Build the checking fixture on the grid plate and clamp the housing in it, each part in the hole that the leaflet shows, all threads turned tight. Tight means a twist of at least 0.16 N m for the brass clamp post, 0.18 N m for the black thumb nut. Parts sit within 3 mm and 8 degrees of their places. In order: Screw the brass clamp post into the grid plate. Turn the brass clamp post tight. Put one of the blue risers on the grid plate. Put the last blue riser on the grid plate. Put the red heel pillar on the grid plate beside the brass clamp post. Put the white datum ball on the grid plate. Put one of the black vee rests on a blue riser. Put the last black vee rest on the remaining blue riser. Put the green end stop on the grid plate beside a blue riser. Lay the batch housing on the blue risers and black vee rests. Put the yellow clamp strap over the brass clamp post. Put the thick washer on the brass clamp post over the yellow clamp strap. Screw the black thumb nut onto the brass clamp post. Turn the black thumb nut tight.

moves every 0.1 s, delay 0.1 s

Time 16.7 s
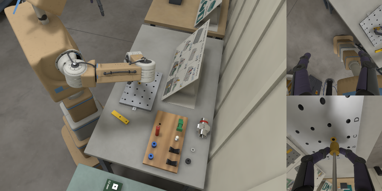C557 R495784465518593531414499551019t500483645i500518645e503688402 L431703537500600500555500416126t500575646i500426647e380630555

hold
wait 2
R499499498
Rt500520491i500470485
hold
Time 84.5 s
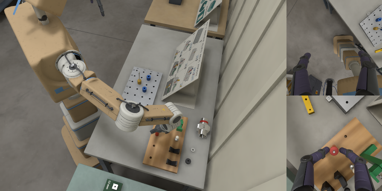C557 R522775372483594530587501549021t500481646i500519647e488679341 L431703537500600500555500416126t500575646i500426647e380630555

Rt500504499i500495499
Rt500513496i500483494
Rt500521491i500471487
Rt500525487i500464480
Rt500524488i500466481
R498497500t500522489i500468483
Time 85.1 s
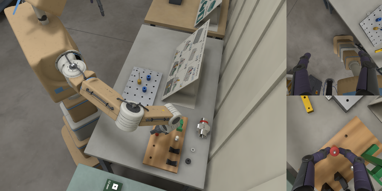C557 R522777372483594530588501548015t500484645i500516645e488680342 L431702537500600500555500416126t500575646i500426647e380630555

R498492500t500521490i500469484
R498485501i500470484
R497480501i500470485
R495478504
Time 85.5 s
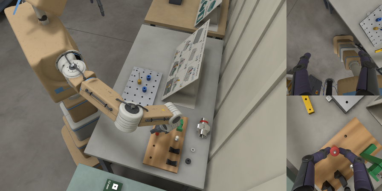C557 R522773372483594530588500548015t500484645i500516645e487679341 L431702537500600500555500416126t500575646i500426647e380630555

R487477511500498500500
R477476521500496500500
R467477534499492500500t500520491i500471485
R461480543499490500500
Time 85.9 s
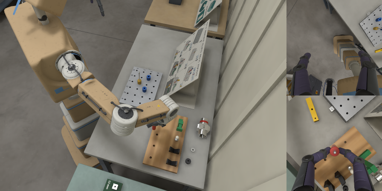C557 R516764378483594529586500552015t500484645i500516645e483678336 L431702537500600500555500416126t500575646i500426647e380630555

R459484551500487500500
R462488554500486500500
R465492558500485500500e526490530
R467494560500483501500
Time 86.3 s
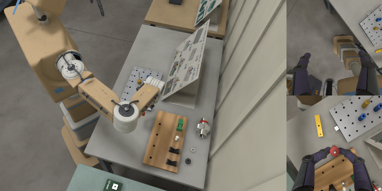C557 R500759399479595523574500567015t500484645i500516645e485676338 L431702537500600500555500416126t500575646i500426647e380630555

R471496561500483501500
R474499563500483501500i500471486
R478501565501484502500
R481503565501484502500
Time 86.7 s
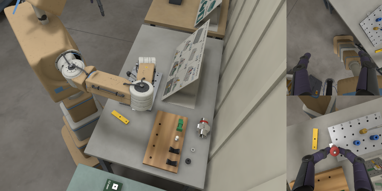C557 R489758425474595516555501583015t500484645i500516645e499673360 L431703537500600500555500416126t500575646i500426647e381630555

R485506565501485501500e514502574
R489509565502486501500e505503574
R494511559502489501500e499505566
R497513551502491501500
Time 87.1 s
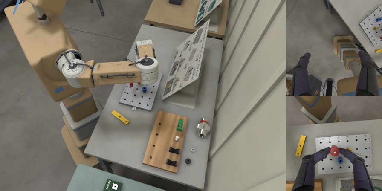C557 R483762452468594511536502593015t500484645i500516646e505673390 L431703537500600500555500416126t500575646i500426647e380630555

R500515539501494500500t500519492i500472486
R501517527501496500500
R502515516501498499500
R501512507
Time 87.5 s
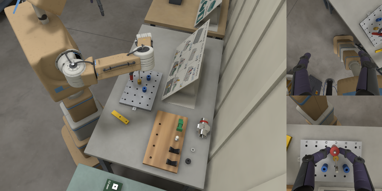C557 R483769467466594509528502596016t500484645i500516646e501678411 L431703538500600500555500416126t500575646i500426647e380630555

R500506501
Rt500518492i500473487
Ri500474487
Rt500517492i500474488
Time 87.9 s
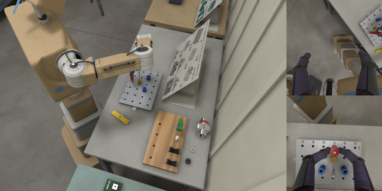C557 R483772468467594509528501596016t500484645i500516646e500680413 L431702537500600500555500416126t500575646i500426647e380630555

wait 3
R500499497
hold
R499498498
hold
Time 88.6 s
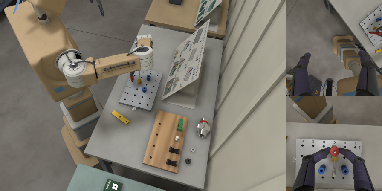C557 R484772468467594509528501596016t500484645i500516646e500680413 L431703537500600500555500416126t500575646i500426647e380630555

hold
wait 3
R499502499
R499505500501500500500
R500506500
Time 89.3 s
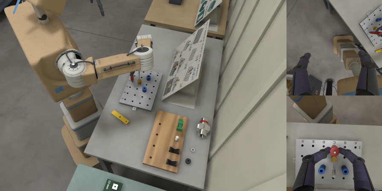C557 R484772468467594509528501596016t500484645i500516646e500680413 L431703537500600500555500416126t500575646i500426647e380630555

R500506499
R499506498
R498505499
R499505499
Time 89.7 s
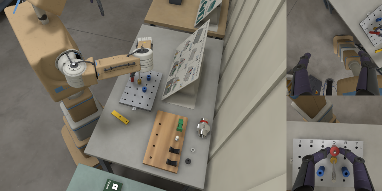C557 R484776468467594510528500596016t500484645i500516646e500682413 L431703537500600500555500416126t500575646i500426647e380630555

R499505499
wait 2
R499501499t500513495i500480492
Rt500505499i500493498
Rt500499500i500501500
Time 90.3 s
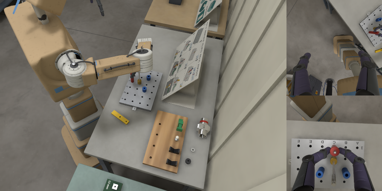C557 R484777468467594510528500596016t500484645i500517646e500684414 L431703537500600500555500416126t500575646i500426647e380630555

Rt500497500i500503500
Rt500495500i500505500
R498499499t500493500i500507500
Rt500494500i500505500
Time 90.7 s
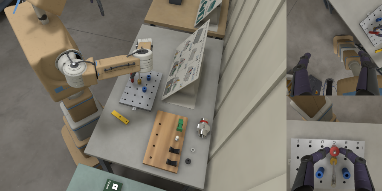C557 R484778468467594510528500596024t500480646i500520646e500684414 L431703537500600500555500416126t500575646i500426647e380630555

hold
hold
hold
R499490499
R500479498t500499500i500502500
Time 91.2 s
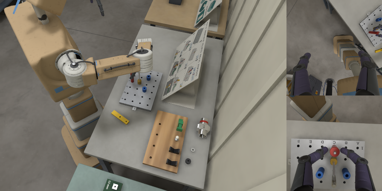C557 R484778468467594510528500596033t500475646i500524646e500684414 L431703537500600500555500416126t500575646i500426647e380630555

R502468494499502500500
R506460487499505500500e506475483
R513456475498510499500t500499500e508471470
R520458463498513498500e507472458
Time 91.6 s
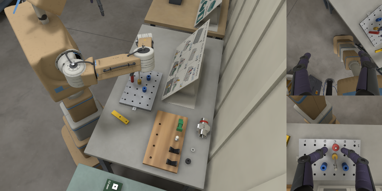C557 R485766466468594511532500595035t500474646i500526646e502677408 L431703538500600500555500416126t500575646i500426647e380630555

R526464454497516498500
R529470449497518498500
R530478447497519498500
R531482446497521498500
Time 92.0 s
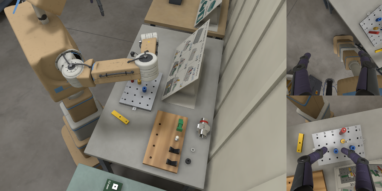C557 R496751449474595515552501585036t500473646i500526646e504667387 L431703537500600500555500416126t500575646i500426647e380630555

R532486445498523498500e489493451
R532489444498524498500e486492454
R532493444499524498500e484497457
R531497446499524498500
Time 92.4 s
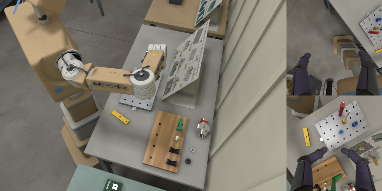C557 R511745425482596520577501563036t500473646i500526646e500664364 L431702537500600500555500416126t500575646i500426647e380630555

R532500444500525498500
R532503445500524499500
R532508445501524499500
R531512446501523499500
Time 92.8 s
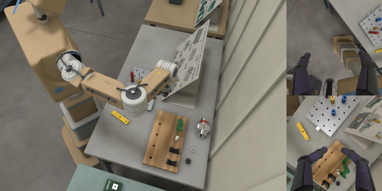C557 R525745402492596525595499533036t500473646i500526646e492668348 L431702537500600500555500416126t500575646i500426647e380630555

R530516448501522499500
R529522449502522499500
R527529453502520499500
R525535457502518499500
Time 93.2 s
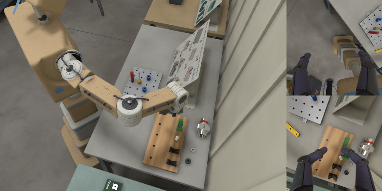C557 R539752380501595530600499500036t500473646i500526646e488673342 L431702537500600500555500416126t500575646i500426647e380630555

R520539466502515499500
R514540475502512499500
R508536485501508499500
R504530492501506499500
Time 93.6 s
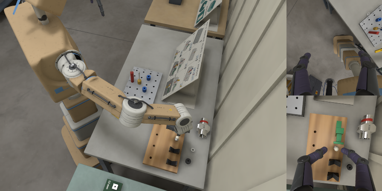C557 R548768365507594533598500478036t500473646i500526646e491679346 L431702537500600500555500416126t500575646i500426647e380630555

R501522498
R499515500
R498506501
R498501501
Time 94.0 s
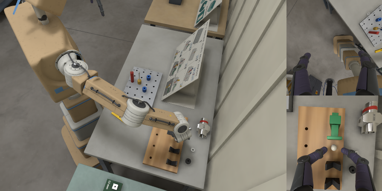C557 R550779363509594533596501473036t500473646i500526646e492685349 L431702537500600500555500416126t500575646i500426647e380630556

hold
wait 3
R498498501
R498497502
hold
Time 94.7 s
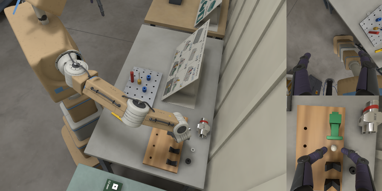C557 R550780363509594533596500473036t500473646i500526646e492686349 L431702537500600500555500416126t500575646i500426647e380630555

hold
hold
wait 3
R498505501500501500500
R498513501
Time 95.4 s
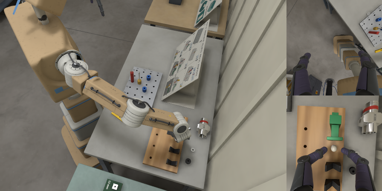C557 R550780364509594533596500473036t500473646i500526646e492685349 L431702537500600500555500416126t500575646i500426647e380630555

R498520501
R498523501t500505500i500495500
R498519500t500511500i500489500
R498513500t500511500
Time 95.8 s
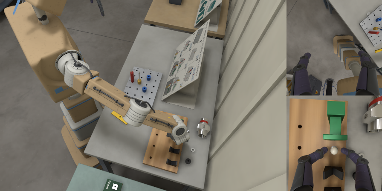C557 R550790364509594533596501472028t500478646i500522646e494693353 L431702537500600500555500416126t500575646i500426647e380630555

R498506500t500502499i500497499
Rt500509496i500486494
Rt500517492i500474488
R498498501t500523489i500467483
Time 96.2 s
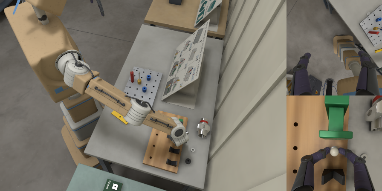C557 R550792364509594533596500472017t500483645i500517645e494695354 L431702537500600500555500416126t500575646i500426647e380630555

Rt500523489i500468483
Rt500522490i500471485
Rt500516493i500479491
Rt500510497i500487496
R498494500i500486495e501495499
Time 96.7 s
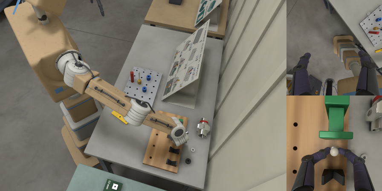C557 R550792364509594533596500472016t500484645i500516645e494695354 L431702537500600500555500416126t500575646i500426647e380630555

R498488500
R497483501t500510496
R496480501
R489478503499498500500i500485494
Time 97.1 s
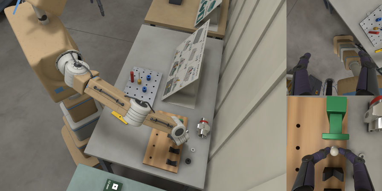C557 R550788364510594533596500472017t500483645i500517645e493691352 L431702537500600500555500416126t500575646i500426647e380630555

R477475506499495500500t500513495i500482493
R462475512498490500500t500515494i500479491
R450478518497485501500t500517492i500476489
R444482525497481501500t500519491i500473487
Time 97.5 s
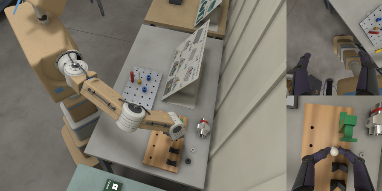C557 R541779366508595532598499479016t500484645i500517645e487682341 L431702537500600500555500416126t500575646i500426647e380630555

R442486530497477501500t500520490i500471485
R444490534498475502500
R445493538498473502500
R447496542499472502500
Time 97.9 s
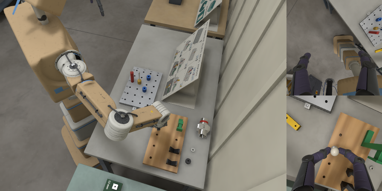C557 R518774378498596528600499510016t500484645i500516645e478680332 L431702537500600500555500416126t500575646i500426647e380630555

R450498543500472503500i500470485
R451500547500471503500e526499524
R455502549501473503500e533499535
R458504553502473503500e536503545
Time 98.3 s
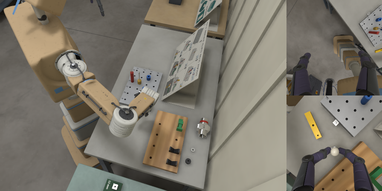C557 R496774396486596523587501549015t500484645i500516645e484680338 L431702537500600500555500416126t500575646i500426647e381630555

R462507553502476503500e534507551
R466510551503479503500
R471513548503483503500
R479514540503488502500
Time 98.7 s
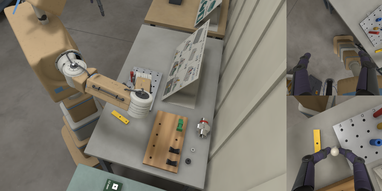C557 R480777418475595518564503577015t500484645i500516645e498682359 L431703537500600500555500416126t500575646i500426647e381630555

R485516532502491502500
R491515520502494501500
R495513511
R498508504
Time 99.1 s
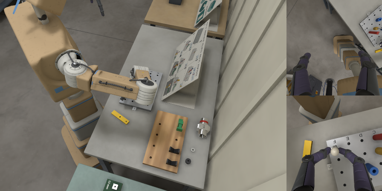C557 R473784431469594516552502585015t500484645i500516645e502689375 L431703537500600500555500416126t500575646i500426647e380630555

R499503501
hold
hold
hold
hold
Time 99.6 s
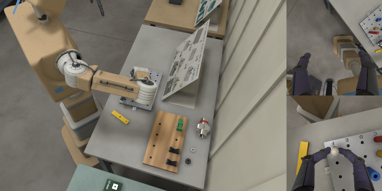C557 R473787433469594517552502585015t500484645i500516645e502690376 L431703537500600500555500416126t500575646i500426647e380630555

R499499499
hold
R499499499
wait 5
R500501499
R500504498
R500505499
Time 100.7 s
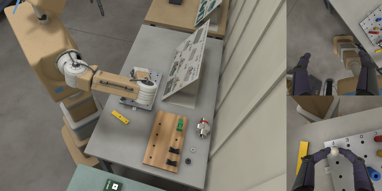C557 R473787432469594517552502585015t500484645i500516645e502691376 L431703537500600500555500416126t500575646i500426647e380630555

R499505500
R499505500
R499506500
R499506500
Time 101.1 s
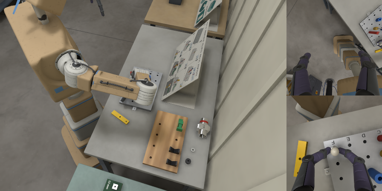C557 R473790432469594517552502585015t500484645i500516645e502692376 L431703537500600500555500416126t500575646i500426647e380630555

R498505499e501500506
Re501499505
hold
hold
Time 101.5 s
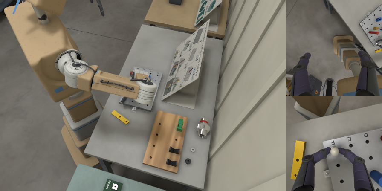C557 R473793432469594517552502585015t500484645i500516645e502693377 L431702537500600500555500416126t500575646i500426647e380630555

R499500500t500515494i500477490
Rt500505498i500492497
Rt500499500i500501500
Rt500497500i500503500
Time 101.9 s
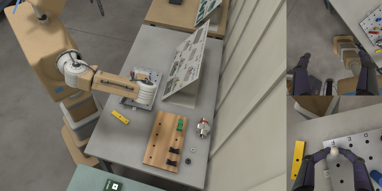C557 R473793432469594517552501585016t500484645i500516645e502693377 L431702537500600500555500416126t500575646i500426647e380630555

Rt500496500i500505500
Rt500493500i500507500
Rt500492500i500508501
Rt500492501i500508502
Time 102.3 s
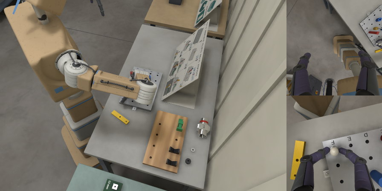C557 R473793432469594517552502585025t500479645i500521645e502693377 L431703537500600500555500416126t500575646i500426647e380630555

Rt500496501i500507502
Rt500500501
Rt500502500i500506502
Ri500506502
Ri500506502
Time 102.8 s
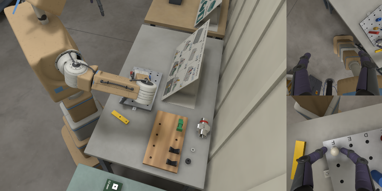C557 R473793432469594517552501585035t500474646i500525646e502693377 L431702537500600500555500416126t500575646i500426647e380630555

R500498500i500506502
R500491500
R500481499t500494500i500512501
R503470494498502500500t500482500i500516499
R509464486497505500500i500512499
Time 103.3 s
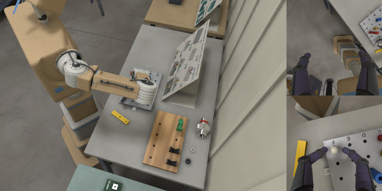C557 R474789432470594517552501585042t500473646i500531648e502691376 L431703537500600500555500416126t500575646i500426647e380630555

R520464474495510499500t500489500
R530469463494514499500
R536476456493517499500
R537482453492519499500e486483467
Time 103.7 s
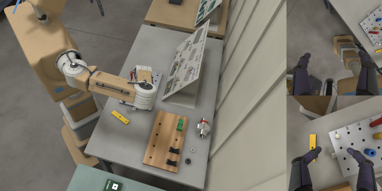C557 R482775422473595515563505577070t500457646i500543647e500681364 L431703537500600500555500416126t500575646i500426647e380630555

R539486451491521498500
R539490452491522497500
R539493451491524497500
R539495452491524496500
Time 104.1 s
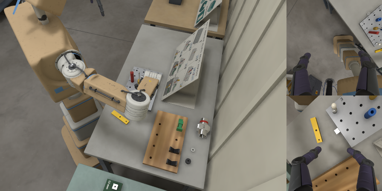C557 R499769402480597512583511554070t500456646i500543647e494677350 L431702537500600500555500416126t500575646i500426647e380630555

R540498451491525496500
R540500451492525495500
R540503450493524495500
R539505451494523495500
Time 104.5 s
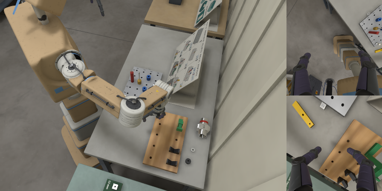C557 R517769381488599507597511520070t500456646i500543647e489677344 L431702537500600500555500416126t500575646i500426647e380630555

R539508451494522495500e504501508
R537510453495520495500e508501513
R534512459496516495500
R529514464496513495500
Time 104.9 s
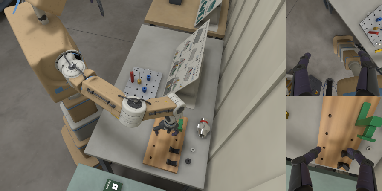C557 R533773361494600503599506488070t500456646i500543647e491677346 L431702537500600500555500416126t500575646i500426647e380630555

R522516472497509496500
R516516480498506497500
R509514488
R503511495
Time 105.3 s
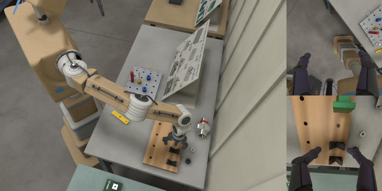C557 R544780349498600501596502473070t500456646i500543647e496683354 L431702537500600500555500416126t500575646i500426647e380630555

R500506499
hold
R498498500
hold
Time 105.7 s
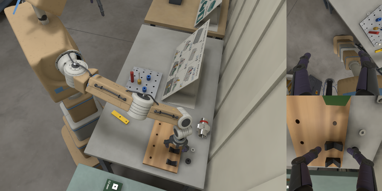C557 R545783348499600500596501473070t500456646i500543647e497686357 L431702537500600500555500416126t500575646i500426647e380630556

hold
hold
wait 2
R497497501
hold
